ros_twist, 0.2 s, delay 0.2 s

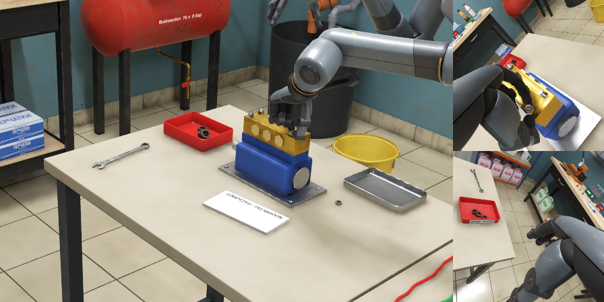R 479 -174 263, 0 0 -100, 100 0 0, 96, tips 17 -13 122, 29 106 123, 6 107 125, -18 107 121. L 502 280 142, -2 0 -100, -44 90 1, 8, tips 18 -29 107, 25 -63 108, 6 -43 72, -13 -40 64. Base. Camera 635 1745 787, 0 -90 -43, -100 -3 5

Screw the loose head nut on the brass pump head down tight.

right_twist: {linear: {x: 0.000, y: 0.000, z: 0.000}, angular: {x: 0.00, y: 0.00, z: 0.00}}
right_gripper: {position: 0.096}
right_thumb: {thumb_x: 0.000, thumb_y: 0.000, thumb_z: 0.000}
right_index: {index_x: 0.000, index_y: 0.000, index_z: 0.000}
right_middle: {middle_x: 0.000, middle_y: 0.000, middle_z: 0.000}
right_ring: {ring_x: 0.000, ring_y: 0.000, ring_z: 0.000}
left_twist: {linear: {x: -0.004, y: 0.009, z: 0.003}, angular: {x: 0.03, y: 0.01, z: 1.86}}
left_gripper: {position: 0.003}
left_thumb: {thumb_x: 0.000, thumb_y: -0.025, thumb_z: 0.000}
left_index: {index_x: 0.000, index_y: 0.017, index_z: 0.005}
left_middle: {middle_x: 0.000, middle_y: 0.000, middle_z: 0.000}
left_ring: {ring_x: 0.000, ring_y: 0.000, ring_z: 0.000}
cmd_vel: {linear: {x: 0.000, y: 0.000}, angular: {z: 0.00}}
